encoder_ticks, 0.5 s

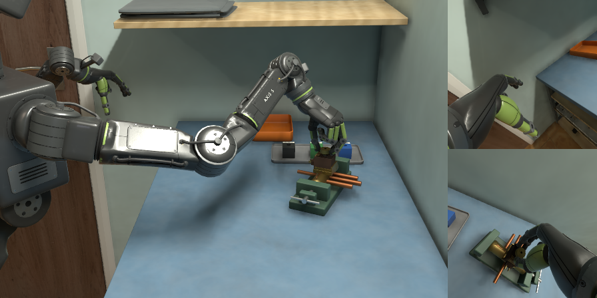R joints 71 38 -36 62 17 -102 64, 612 -478 120, 1 1 -100, 36 -93 0, 21, tips 15 28 125, 24 64 126, 7 64 126, -10 40 66, -21 39 59. L joints 47 38 -33 136 27 -110 75, 459 179 138, 29 -19 -94, -90 -38 -20, 96, tips 15 12 123, 24 -105 124, 6 -106 125, -10 -40 67, -21 -39 59. Torso joints 331. Base. Camera -424 -1142 653, 65 64 -40, 69 -72 -3
2851,2482,1636,2751,2243,885,2775,21,15,28,125,24,64,126,7,64,126,-10,40,66,-21,39,59,2585,2484,1670,3601,2358,792,2904,96,15,12,123,24,-105,124,6,-106,125,-10,-40,67,-21,-39,59,331,0,0,2048

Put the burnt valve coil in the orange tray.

2826,2531,1632,2811,2320,942,2679,2,16,42,121,22,55,124,6,55,123,-10,40,64,-21,39,57,2585,2484,1671,3603,2359,791,2905,96,15,12,123,24,-106,124,5,-106,125,-10,-40,66,-21,-39,60,331,0,0,2048
